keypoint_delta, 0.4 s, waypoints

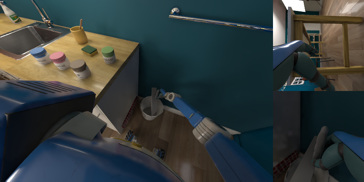R 195 747 463, -46 88 7, 16 1 99, 17, tips 14 31 124, 20 62 125, 4 63 125. L -320 783 -208, 20 66 -73, 85 25 46, 96, tips 15 12 123, 21 -106 124, 4 -106 125. Base. Camera 1293, 0 82 57, 100 0 0

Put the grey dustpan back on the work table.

R497492498509504511503503482t502522492i500487495m500493498 L500500500500500499500500499 B500500500
